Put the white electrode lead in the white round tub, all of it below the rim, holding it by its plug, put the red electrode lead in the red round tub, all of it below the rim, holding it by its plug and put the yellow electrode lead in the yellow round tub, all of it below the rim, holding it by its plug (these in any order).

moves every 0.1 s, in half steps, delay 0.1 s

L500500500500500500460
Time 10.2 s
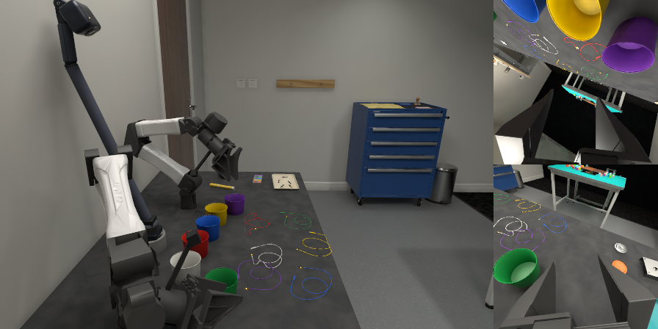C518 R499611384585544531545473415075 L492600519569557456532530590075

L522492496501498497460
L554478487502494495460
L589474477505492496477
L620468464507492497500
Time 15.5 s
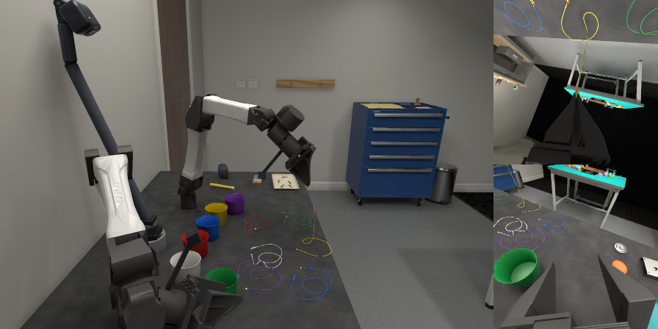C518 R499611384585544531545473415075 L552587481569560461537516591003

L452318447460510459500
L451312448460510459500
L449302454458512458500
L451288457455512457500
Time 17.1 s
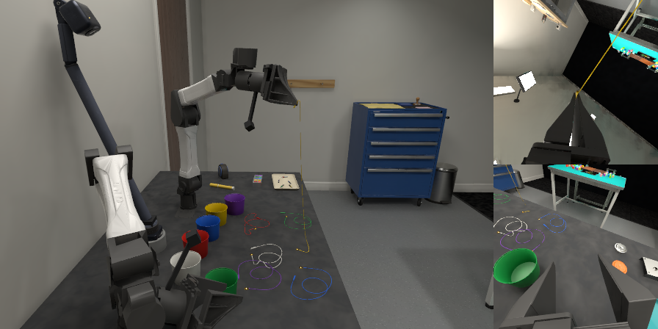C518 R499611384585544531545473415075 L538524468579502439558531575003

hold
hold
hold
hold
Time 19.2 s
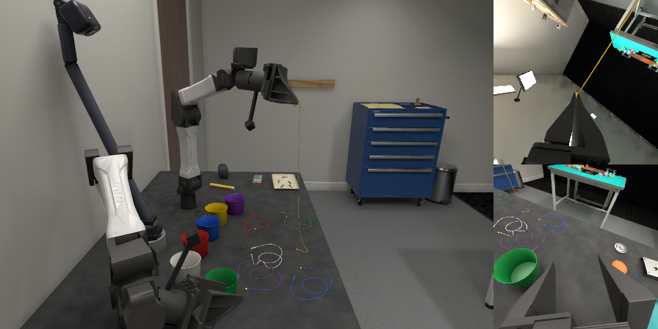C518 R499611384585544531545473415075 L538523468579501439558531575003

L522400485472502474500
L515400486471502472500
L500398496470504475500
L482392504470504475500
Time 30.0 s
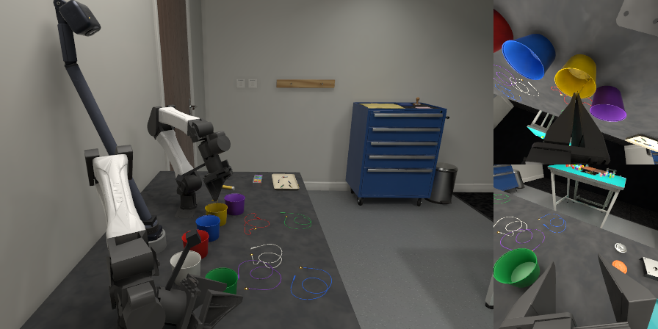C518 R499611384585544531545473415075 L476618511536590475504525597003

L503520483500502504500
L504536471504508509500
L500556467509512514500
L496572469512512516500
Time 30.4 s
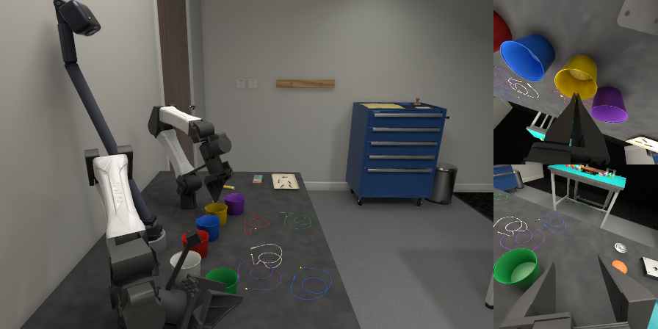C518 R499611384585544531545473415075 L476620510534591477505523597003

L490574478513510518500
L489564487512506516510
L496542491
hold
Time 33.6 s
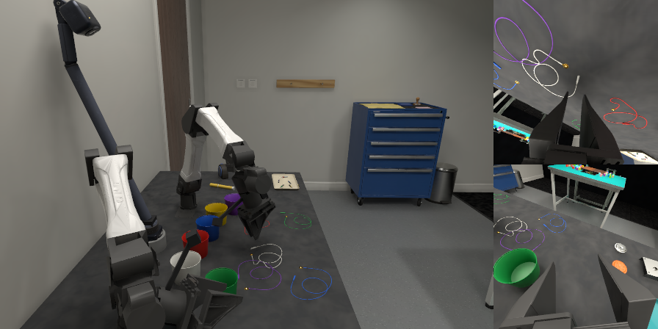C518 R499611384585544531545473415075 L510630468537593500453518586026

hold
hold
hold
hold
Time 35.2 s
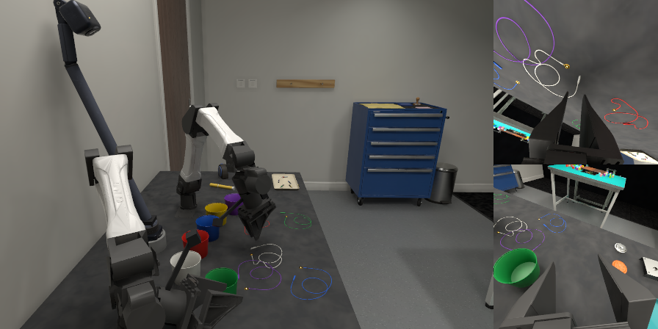C518 R499611384585544531545473415075 L510630467537593500453519586026

L513502481497498495500
L512512479500498496500
L508524476502500499500
L508534474504500500500
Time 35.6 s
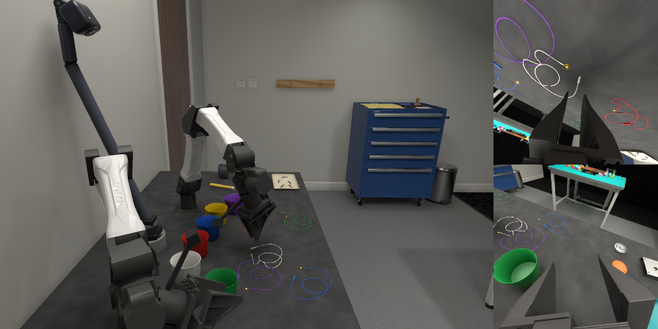C518 R499611384585544531545473415075 L510630467537593500453518587026

L506538475505500502500
L507534479
L508528480504498498500
L511528481504498498500
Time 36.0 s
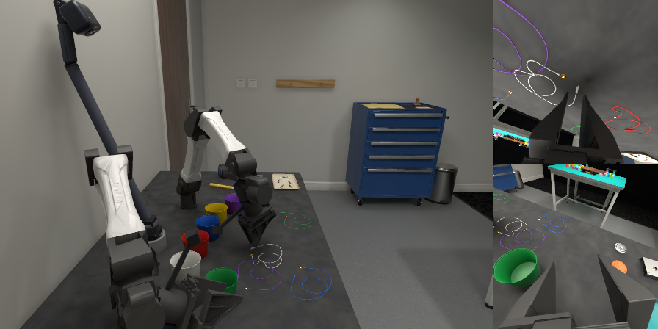C518 R499611384585544531545473415075 L509636466534594504454513588026

L511530481504498498500
L511526481
L512522483501498497500
hold
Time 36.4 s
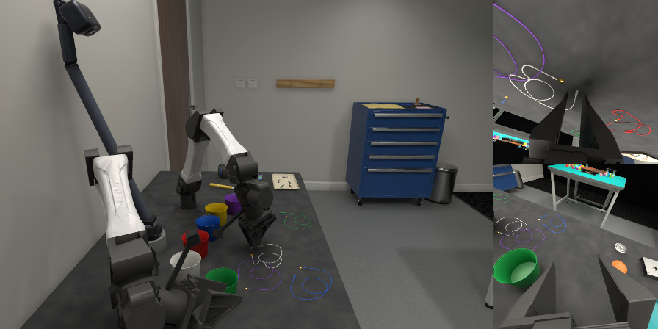C518 R499611384585544531545473415075 L509638466533594506454511588026

L512520483499498498474
hold
hold
hold
hold
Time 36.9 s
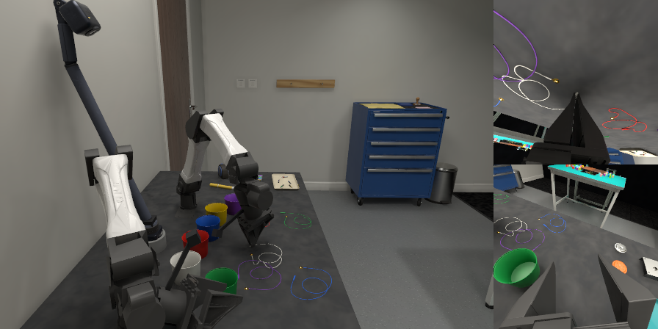C518 R499611384585544531545473415075 L508638468532594509454507588003

hold
L514494478487502495500
L508468485481508493500
L503426488471514490500
L498382486461518483500
L495338485453522476500
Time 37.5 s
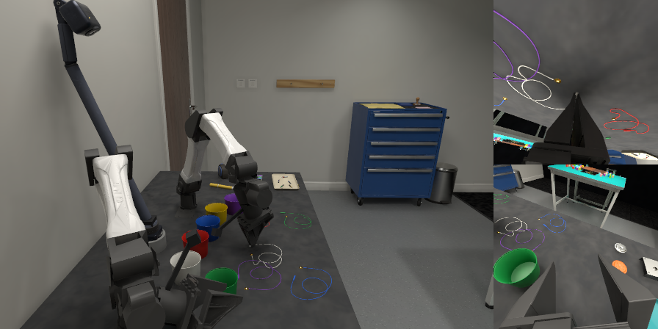C518 R499611384585544531545473415075 L508636468533594504455511589003

L501314479448522470500
L502314477448524465500
L499326480452524465500
L496334482455526466500
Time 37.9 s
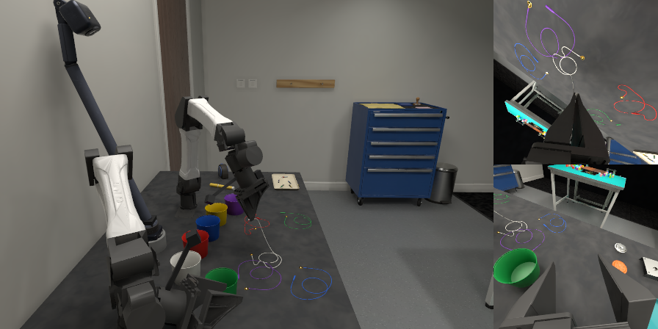C518 R499611384585544531545473415075 L508609465546586479467538586003

L492336479457526465500
L491332478458528463500
L492322475455528457500
L493308472453530454500
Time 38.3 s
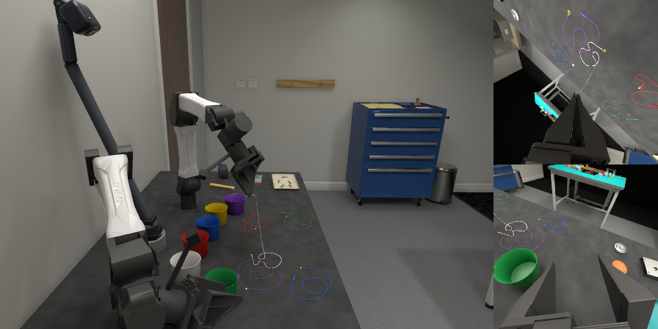C518 R499611384585544531545473415075 L507591464553576462479555581003

L491296473452530450500
L491290473452530447500
L491290476452528446500
L490294480455526444500
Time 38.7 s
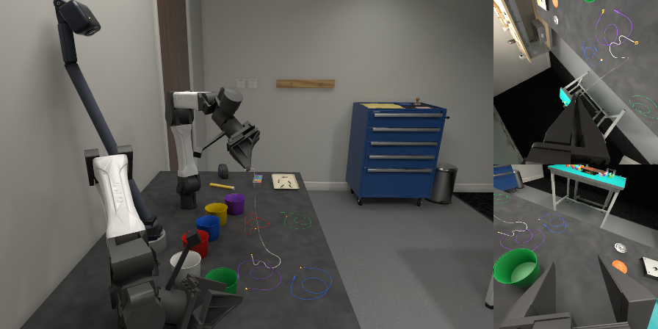C518 R499611384585544531545473415075 L506566461561554442502572569003

L489300486455524444500
L489304490458522445500
L487308495460520444500
L488322499464516448500
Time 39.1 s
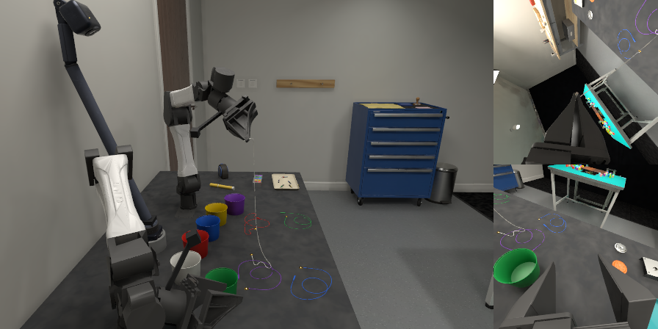C518 R499611384585544531545473415075 L505545459564530429523580555003

L490340503468512453500
L494370505475508461500
L496398506478506468500
L496426506
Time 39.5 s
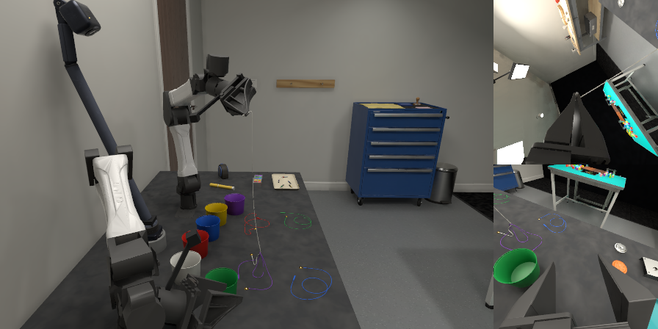C518 R499611384585544531545473415075 L504528458564511424539581544003

hold
hold
L497458508
hold
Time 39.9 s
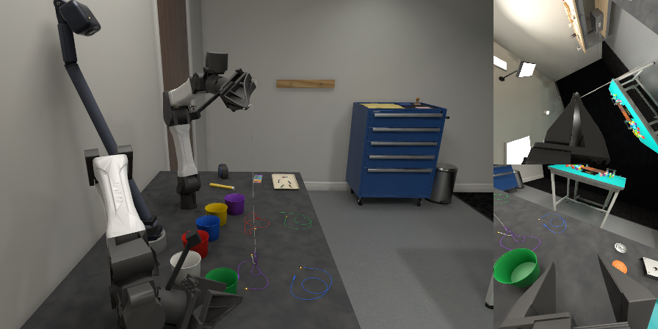C518 R499611384585544531545473415075 L505525458563506423543580542003

hold
hold
hold
hold
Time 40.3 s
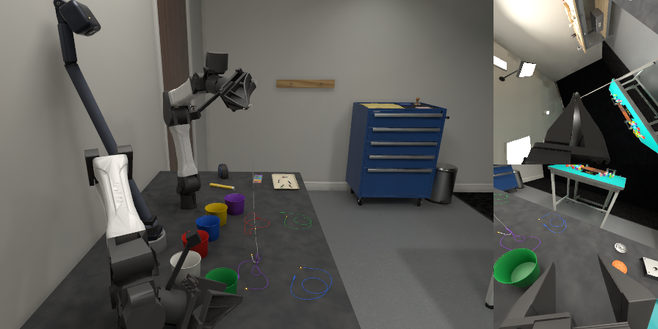C518 R499611384585544531545473415075 L505525458563506423543580542003

hold
hold
hold
hold
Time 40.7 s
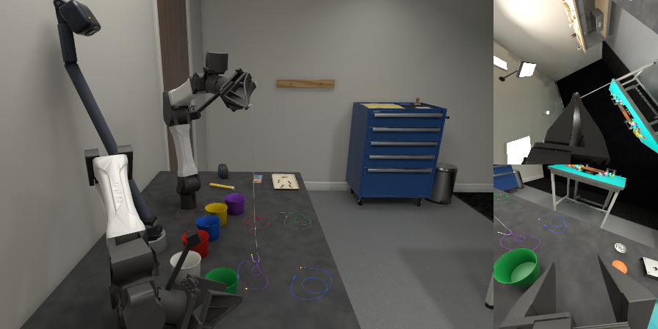C518 R499611384585544531545473415075 L505525458563506423543580542003

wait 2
L501458502493502486500
L506452495492502484500
L510438493490502480500
L512424492486502476500
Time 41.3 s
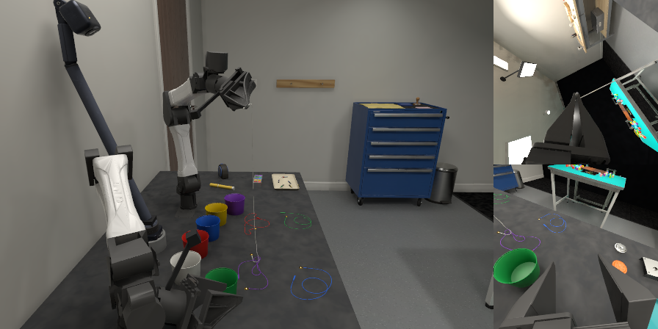C518 R499611384585544531545473415075 L505524458563505423544580541003

L512416492485502474500
L510414497486500471500
L506410499485500469500
L503406501484500468500
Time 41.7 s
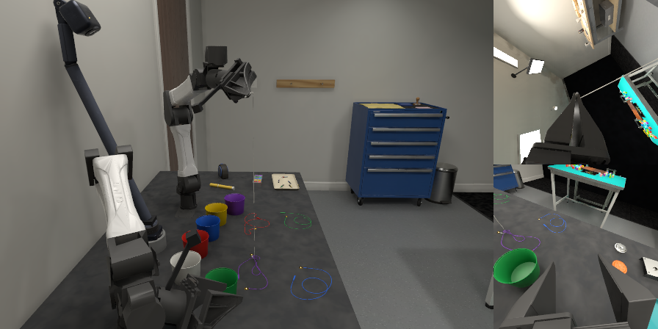C518 R499611384585544531545473415075 L506516457564497423550578538003

L500406500483500468500
L499406498483502470500
L497408495483502470500
L497412493484502472500
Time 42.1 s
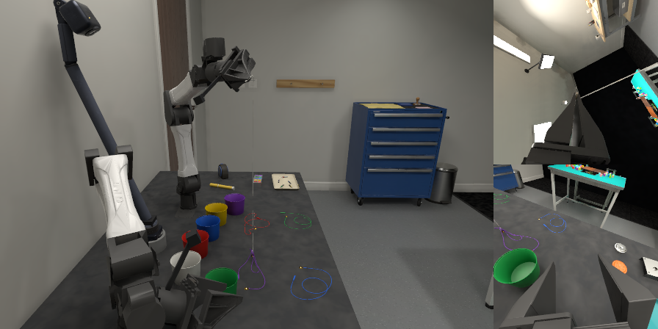C518 R499611384585544531545473415075 L506506458563485424558574533003

L496418491486502471500
L496424491488502475500
L494434492490502478500
L492446493491504482500
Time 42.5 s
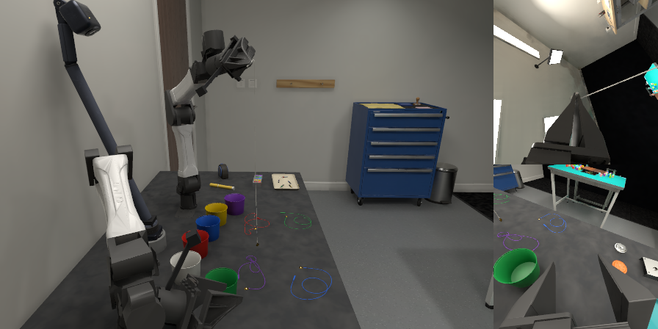C518 R499611384585544531545473415075 L506497457561476425564571530003

L491460495493504486500
hold
hold
hold
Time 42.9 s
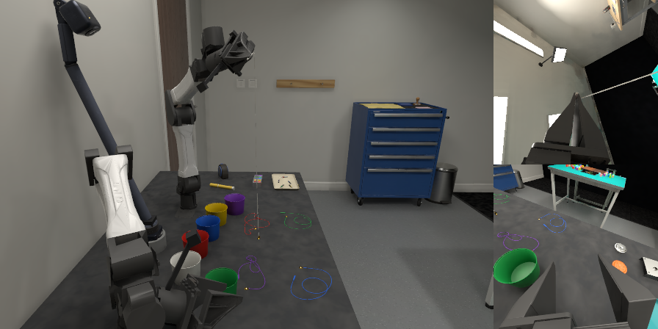C518 R499611384585544531545473415075 L506494457561472425566569529003

hold
hold
hold
hold
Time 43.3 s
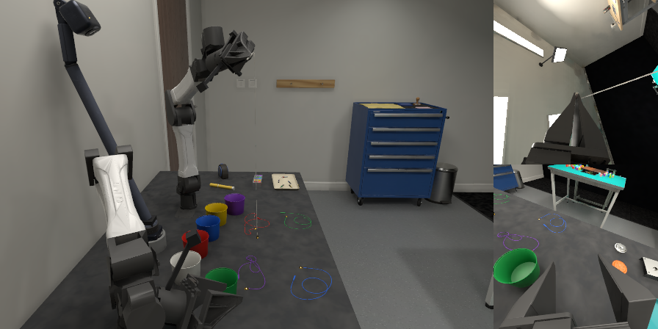C518 R499611384585544531545473415075 L506493457561472425567569528003

hold
hold
hold
hold
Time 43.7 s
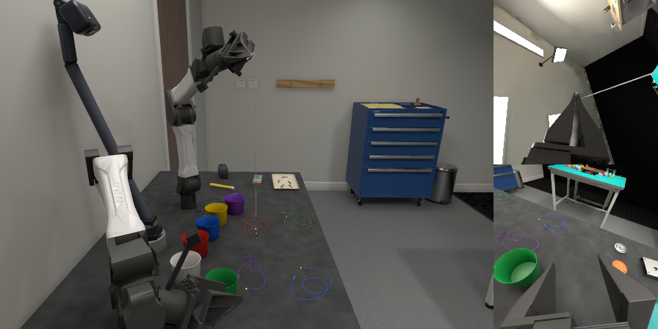C518 R499611384585544531545473415075 L506493457561472425567569528003

hold
hold
hold
hold
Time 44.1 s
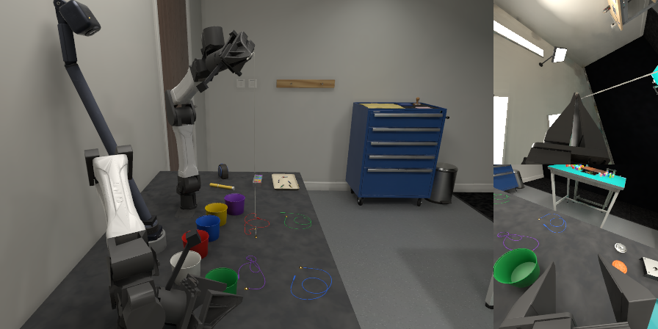C518 R499611384585544531545473415075 L506493457561472425567569528003

hold
hold
hold
L487482491497504490500
